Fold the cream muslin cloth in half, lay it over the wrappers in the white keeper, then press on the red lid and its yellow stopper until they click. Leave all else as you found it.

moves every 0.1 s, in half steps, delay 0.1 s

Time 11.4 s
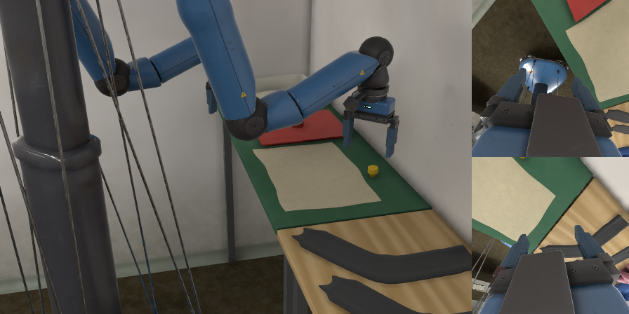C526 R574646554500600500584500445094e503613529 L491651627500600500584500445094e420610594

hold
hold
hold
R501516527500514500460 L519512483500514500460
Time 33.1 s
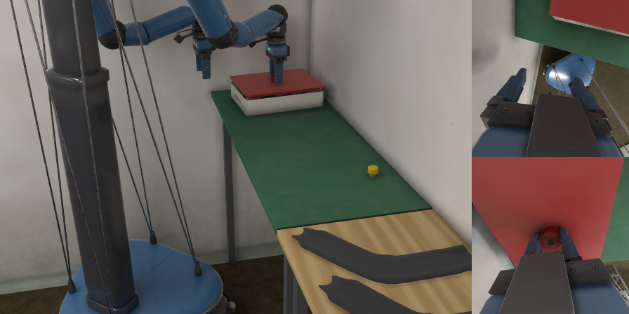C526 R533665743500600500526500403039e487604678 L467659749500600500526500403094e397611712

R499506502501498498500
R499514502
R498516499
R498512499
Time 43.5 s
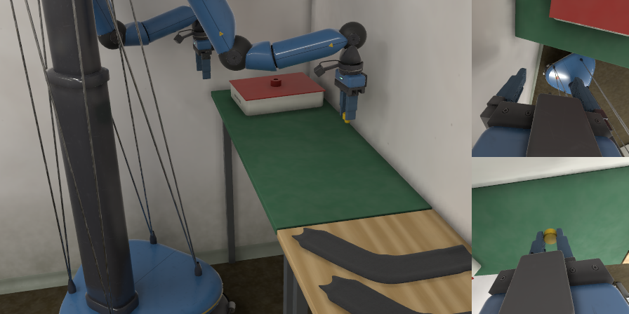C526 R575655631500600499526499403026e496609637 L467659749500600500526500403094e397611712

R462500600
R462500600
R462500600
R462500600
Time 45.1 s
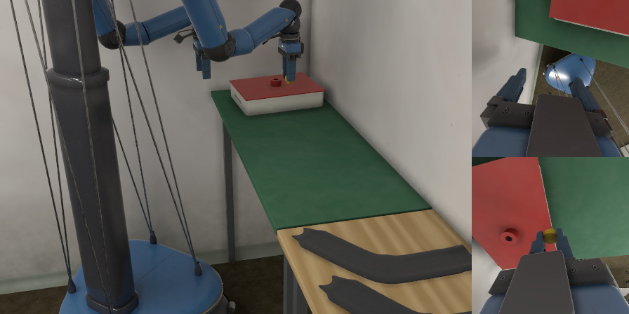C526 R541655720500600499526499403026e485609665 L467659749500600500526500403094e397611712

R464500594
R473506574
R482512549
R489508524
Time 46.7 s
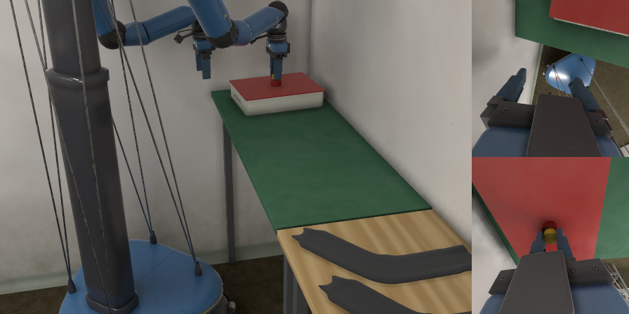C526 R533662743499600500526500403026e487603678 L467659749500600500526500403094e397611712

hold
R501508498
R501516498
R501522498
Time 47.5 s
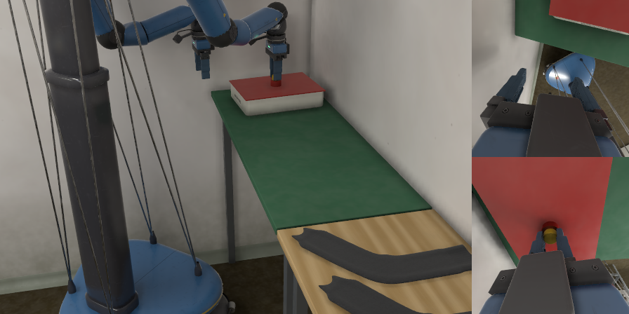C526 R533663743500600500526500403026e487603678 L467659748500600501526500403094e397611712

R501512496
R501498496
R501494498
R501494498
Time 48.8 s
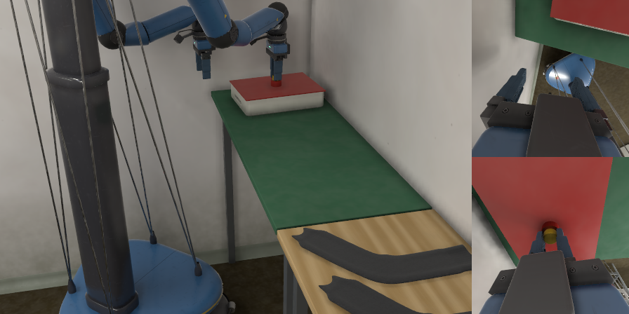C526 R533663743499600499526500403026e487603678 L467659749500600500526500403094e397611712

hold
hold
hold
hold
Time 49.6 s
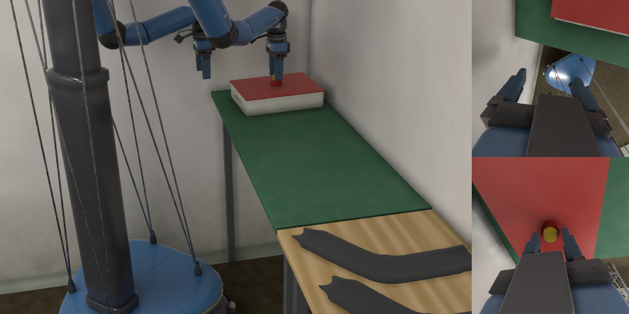C526 R533660742499600500526500403046e487604678 L467659749500600500526500403094e397611712

R477460432505500497540
R473472418505500495540
R472480415505500495533
R475486427505500497500
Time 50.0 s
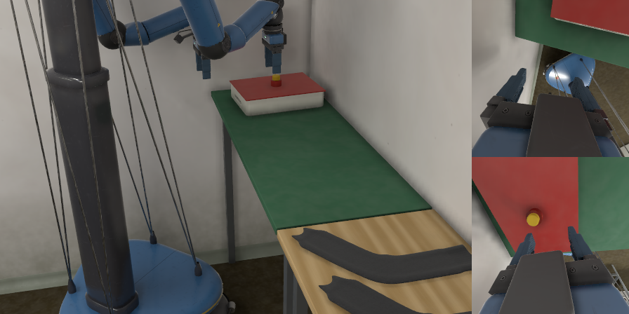C526 R529651730502600503526503403076e480610666 L467659749500600500526500403094e397611712

R482492445503500497500
R491496473
R498500493
hold
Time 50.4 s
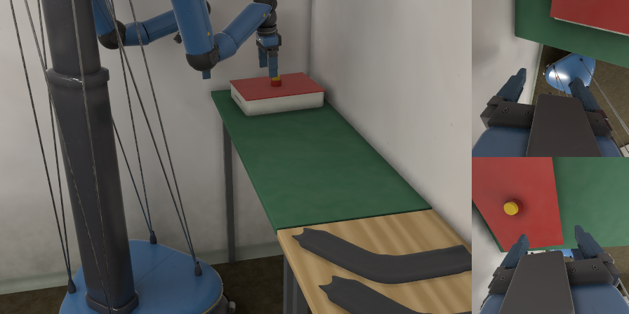C526 R525648718505600506526505404094e473614656 L467659749500600500526500403094e397611712

hold
hold
R499498498
hold
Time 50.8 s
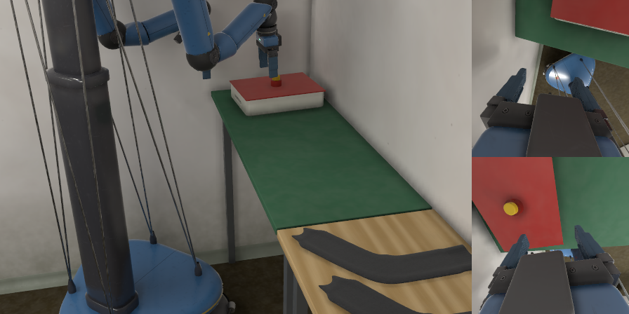C526 R525649718504600506526504404094e473614656 L467659749500600500526500403094e397611712

hold
hold
hold
hold
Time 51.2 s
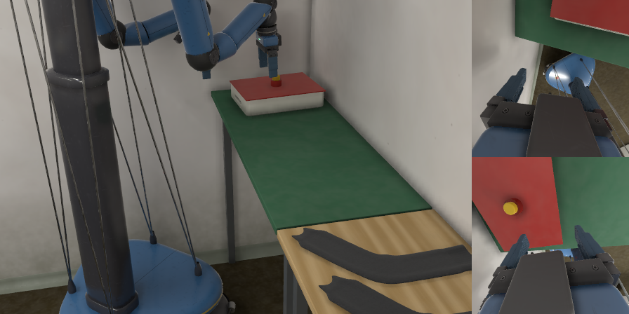C526 R525648717504600506526504404094e473614656 L467659749500600500526500403094e397611712

hold
hold
hold
hold
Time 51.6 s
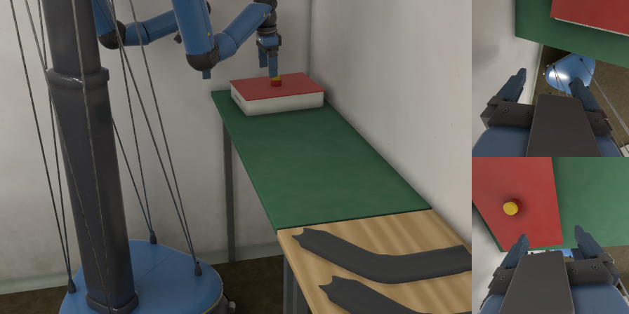C526 R525648717504600506526504404094e473614656 L467659749500600500526500403094e397611712

done
